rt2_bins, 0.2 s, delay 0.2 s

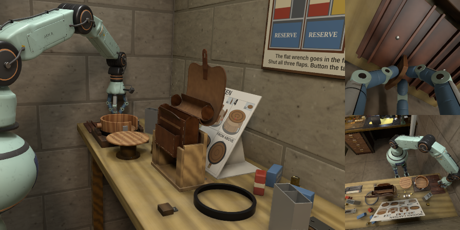R 527 362 52, -1 -1 -100, -99 11 0, 15, tips 0 -16 145, 12 7 145, -14 8 145. Base. Camera -121 -909 377, 60 77 -23, 79 -61 4

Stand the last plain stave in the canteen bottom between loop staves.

0 128 128 128 128 128 128 243 128 130 129 126 127 128 130 127 128 128 128 128
